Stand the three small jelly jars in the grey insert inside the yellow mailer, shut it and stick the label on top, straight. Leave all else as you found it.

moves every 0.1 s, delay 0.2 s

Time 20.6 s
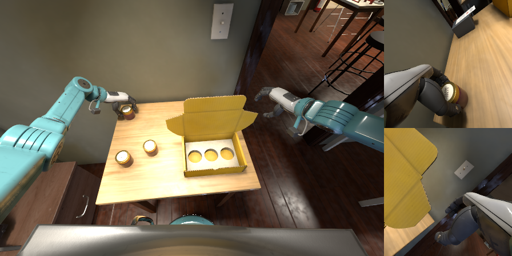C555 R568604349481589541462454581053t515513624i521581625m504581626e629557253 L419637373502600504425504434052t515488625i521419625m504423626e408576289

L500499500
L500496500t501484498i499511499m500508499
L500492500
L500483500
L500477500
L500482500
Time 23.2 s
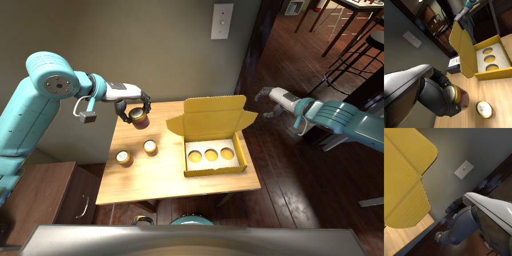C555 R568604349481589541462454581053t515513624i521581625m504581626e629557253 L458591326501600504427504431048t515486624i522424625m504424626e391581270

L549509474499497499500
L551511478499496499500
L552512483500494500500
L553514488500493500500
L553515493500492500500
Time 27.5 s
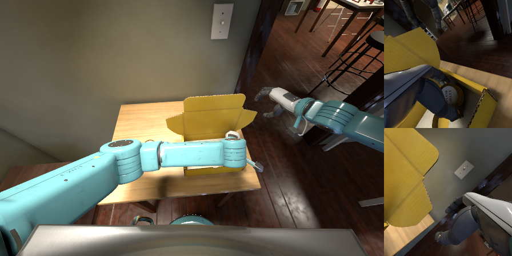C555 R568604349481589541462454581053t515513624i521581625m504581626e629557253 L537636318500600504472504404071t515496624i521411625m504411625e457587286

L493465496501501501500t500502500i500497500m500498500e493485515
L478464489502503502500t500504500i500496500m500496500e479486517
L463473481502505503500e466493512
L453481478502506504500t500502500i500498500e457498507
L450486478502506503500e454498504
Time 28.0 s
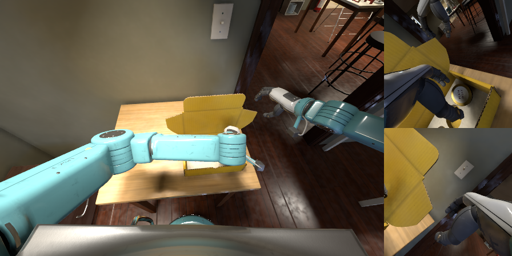C555 R568604349481589541462454581053t515513624i521581625m504581626e629557253 L531624315498600506469505405076t515499624i521408625m504408625e453583291

L448491480501506503500
L446494483499506502500
L445498488498505501500
L444502492498505501500e438489487
L444505498498504501500e436484483
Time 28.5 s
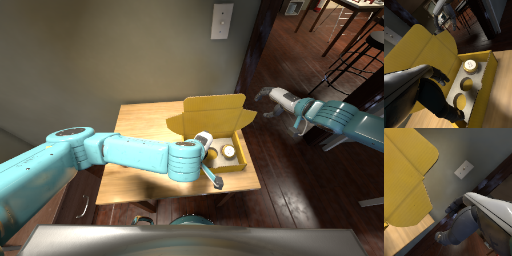C555 R568604349481589541462454581053t515513624i521581625m504581626e629557253 L505618305496600509458506409078t515500624i521407625m504407625e428582292

L444507504498504500500e436480477
L445508507498503499500e438477471
L445508509498502499500e442473466
L445507509498501499500e448470462
L444505508497501499500
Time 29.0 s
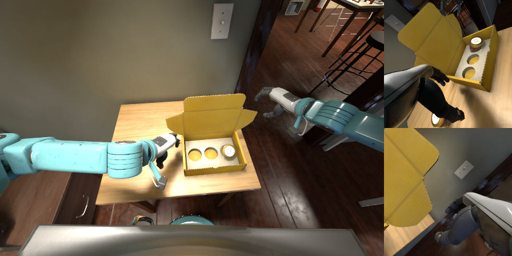C555 R568604349481589541462454581053t515513624i521581625m504581626e629557253 L476620306497600506452504412078t515500624i521407625m504407625e395573281

L444502506498500498500
L444501505499499498500
L445501503499497498500
L448502502499496498500
L459507501500497499500
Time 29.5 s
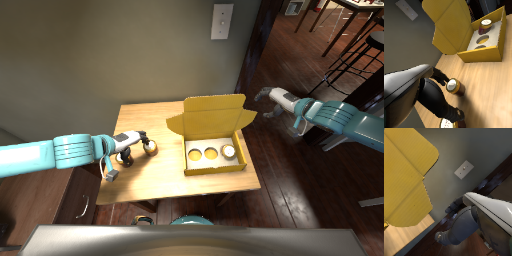C555 R568605349481589541462454581053t515513624i521581625m504581626e629557253 L447623309500600503452503412078t515500624i521407625m504407625e372557260

L471510500500497499500
L485508499
L495503500
hold
hold
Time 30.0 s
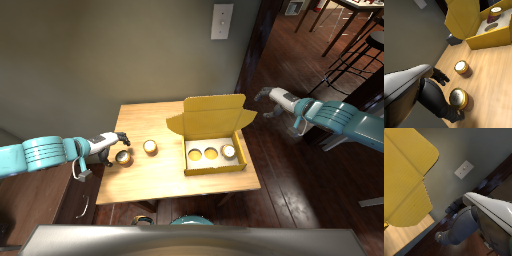C555 R568605349481589541462454581053t515513624i521581625m504581626e629557253 L431626310502600503457503410078t515500624i521407625m504407625e366548247

L501513501t500495500i500506500m500505500
L501526502
L500529501t500498500i500501500m500501500
L500523500t500495500i500503500m500502500
L500513499t500498500i500501500
Lt500495500i500504500
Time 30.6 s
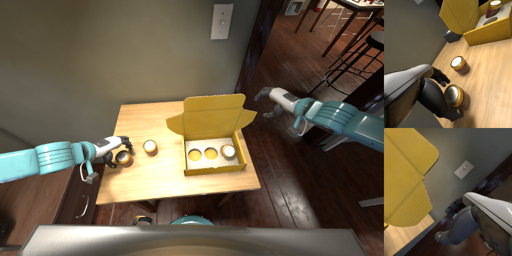C555 R568605349481589541462455581053t515513624i521581625m504581626e629557253 L431634310502600503457503410070t515496624i521412625m504411625e367553249

L500501500t499500500i500500501
Lt500498500i500503500m500503500
Lt500495500i500505500m500505500
Lt500495500i500503499m500505500
Lt500495500i500505500m500505500
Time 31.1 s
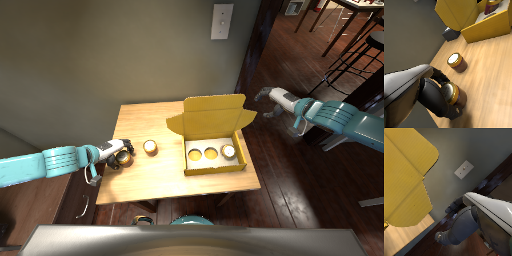C555 R568605349481589541462454581053t515513624i521581625m504581626e629557253 L431637310502600503457503410063t515492624i521415626m504414625e368554250

Lt500496500i500505500m500505500
Lt500496500i500505500m500505500
Lt500496500i500501500m500505500
Lt500497500i500502500m500501500
Lt500491499i500506499m500501499
Lt501485498i500510499m500503499
L500499500t501485498m500505499
L500497500t501484498i499511499m500506500
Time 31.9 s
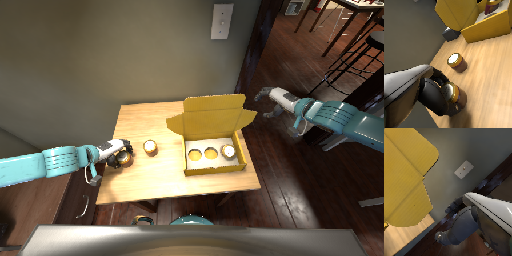C555 R568605349481589541462454581053t515513624i521581625m504581626e629557253 L431637310502600503457503410050t515485624i521421625m504420625e368554250

L500493501i499512498m500507499
L500483501
L500477500
L500482500
L500492500
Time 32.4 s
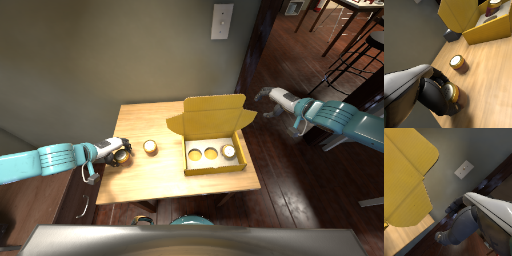C555 R568605349481589541462454581053t515513624i521581625m504581626e629557253 L431633310502600503457503410048t515485625i521422625m504422625e367553249

L500498500
hold
hold
R501491481502497499500t500495500i500505500m500505499
R502483462504494498500t500491500i500508500m500508499
R499482451504493498500t500492500
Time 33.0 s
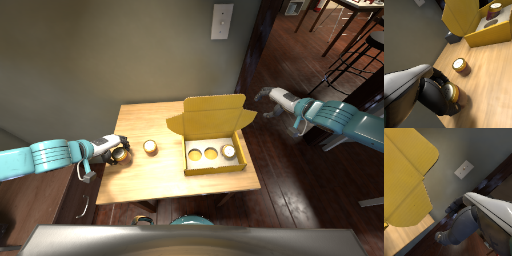C555 R568605349481589541462454581053t515513624i521581625m504581626e629557253 L431630310502600503457503410048t515485625i521423625m504422625e366551248

R493488451503492498500m500504500
R484499455501491498500
R476509460499491497500
R469519467497492496500
R466525475497493495500
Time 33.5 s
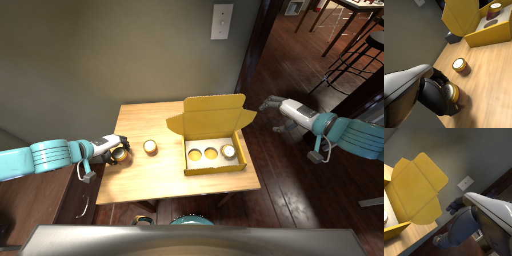C555 R565599327479587544451452573070t515504624i521589625m504589625e634546238 L431630310502600503457503410048t515485625i521423625m504422625e367551248

R463530481497494494500
R463532485498496492500
R464534488499498490500e482545522
R467534490500500489500
R475530495501502489500
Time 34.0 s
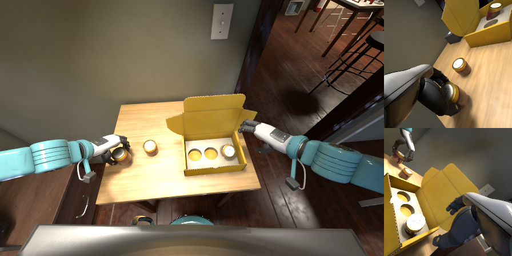C555 R548612314484591538439461568070t515504624i521589625m504589625e631559243 L431630310502600503457503410048t515485625i521423625m504422625e366551248

R483525498501502491500
R492514500501501494500
R497505500
Lt500483497i500510499m501505499
hold
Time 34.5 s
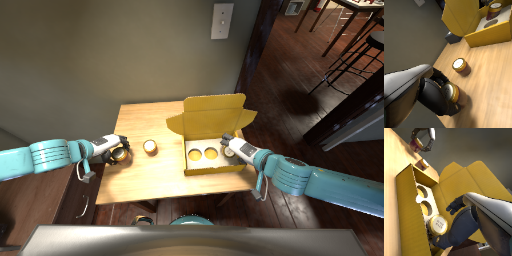C555 R537625312500592539434470569070t515504624i521589625m504589625e621577250 L431629310502600503457503410048t515485625i521423625m504422625e366550248

hold
R501508503500500501500
R501517507499500502500t500502500i500499500
R500521509i500498500m500498500
R499519510
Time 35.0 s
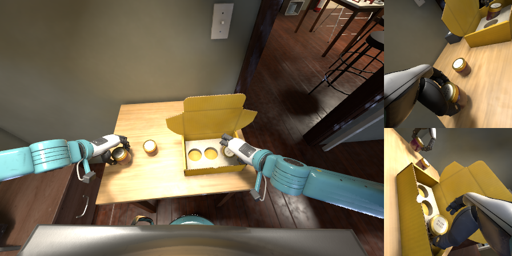C555 R537626312500592539434470569070t515504624i521589625m504589625e620578250 L431629310502600503457503410048t515485624i522422625m504421625e366550248

R499512506
hold
R500501500
Rt500504500i500496500m500497500 Lt502484498
Rt500506500i500494500m500495500
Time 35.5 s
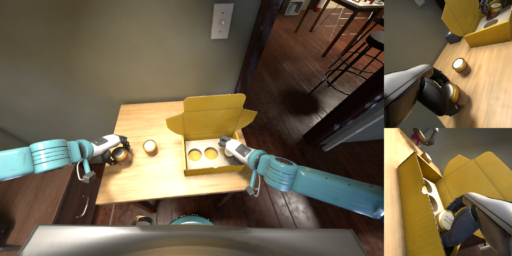C555 R536634315498592538434470569067t515506624i521587625m504587625e618581250 L431629310502600503457503410048t515485624i522422625m504421625e366550248

Ri500494500m500495500
Rt500506500i500495500m500495500
Rt500505500i500495500m500495500
Rt500505500i500495500m500495500
Rt500499500i500500501m500500501
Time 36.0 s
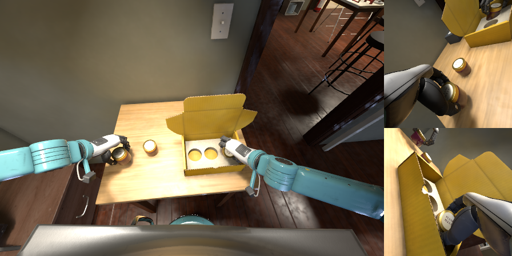C555 R536634315498592538434470569053t515513624i521581625m504581625e618581250 L431629310502600503457503410048t515485624i522422625m504421625e366550248

Rt500505500i500497500m500499500
Rt501512499i500493499m500497499
Rt501516498i500490498m500495498
R500499500m500495499
R500497501496500500500t501516498i500489499m500494499
R500494503492500499500
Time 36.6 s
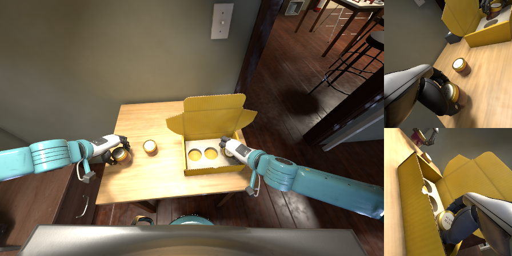C555 R536634315498592538434470569049t515515624i521579625m504579625e618581250 L431629310502600503457503410048t515485624i522422625m504421625e366550248

R500491505488500499500i499489499
R499491506484500498500 Lt502483498i499511499
R500491506482500498500
R500491507481500498500
R500493507481500498500e493484528
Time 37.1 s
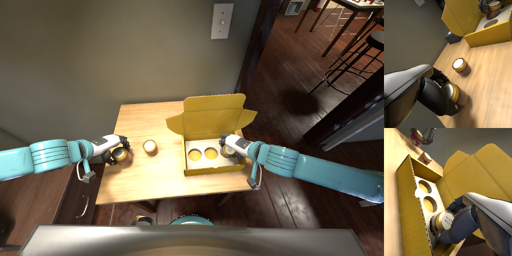C555 R536632317500597523434483573048t515515624i521578625m504579625e618577258 L431629310502600503457503410048t515485625i522422626m504421625e366550248

R499494507482500498500
R499495505488500499500
hold
hold
hold
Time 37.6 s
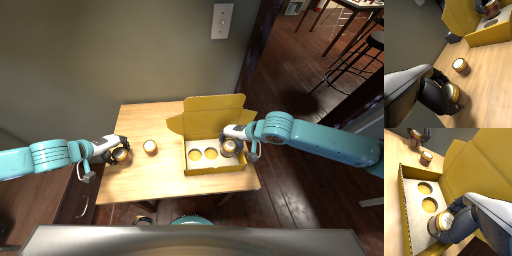C555 R536629319504600492434508574048t515515624i521578625m504579625e615570270 L431629310502600503457503410048t516485625i522422626m504421625e367550248

hold
R500504499
R500509498
R500512498
R500511499
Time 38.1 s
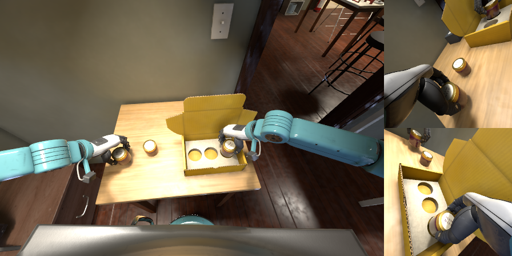C555 R536630319503600492434508574048t515515624i521578625m504579625e615570270 L431629310502600503457503410048t516485625i522422626m504421625e366550248

R500510499
R499509500t500512498i500492499m501496499
R500506500t500504500i500497500m500499500
R500502500t500499500i500501500m500501500
Rt500499500i500501500m500501500
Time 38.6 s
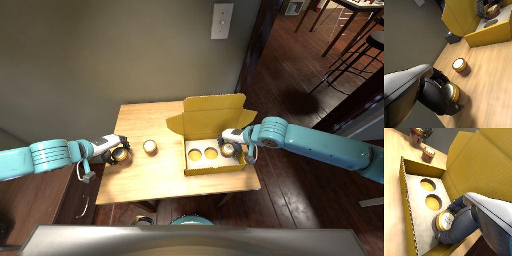C555 R536636318503600492434508575048t515515624i521578625m504579625e614573269 L431629310502600503457503410048t516485625i522422626m504421625e366550248

Rt500498500i500502500m500502500
Rt500498500i500502500m500502500
Rt500494500i500506500m500506500
Rt500493500i500507500m500506500
hold
Ri500502500
Rt500499500
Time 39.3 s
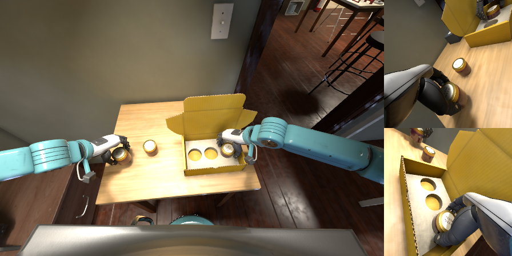C555 R536636318503600492434508575064t515508625i521586626m504586625e613573269 L431629310502600503457503410048t516485625i522422626m504421625e366550248

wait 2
R501482500501500500500 L514483501500506500500
R505466499503501501500t500503500i500498500m500497500 L530468503500511500500e503496514
R518462497507504503500t500505500i500496500m500495500 L542464504500512500500e507501524
R532469495511507505500m500495500 L547470503500511500500e512507532
R542475496514508506500t500504500i500496500 L551475501500509500500e517512538
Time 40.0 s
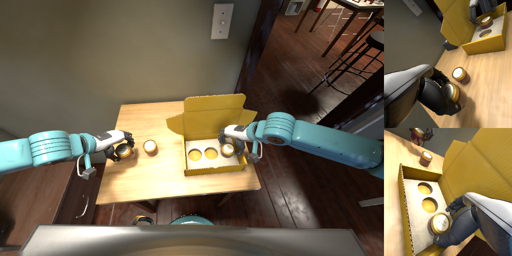C555 R538627318502600495435505576064t515507625i521586626m504586625e616571269 L439622311502600503448503415048t516485625i522422626m504421625e367550250

R546478498514508506500i500499500m500499500 L552478501501507500500e522513542
R548481501513508507500t500507500i500495500m500497500 L553483500500504500500
R547482506512508507500t500501500i500499500m500499500 L554487499500502500500
R543482516511507507500t500506500i500495500m500497500 L555492498
R536482525510507507500t500498500i500501500m500501500 L556496498
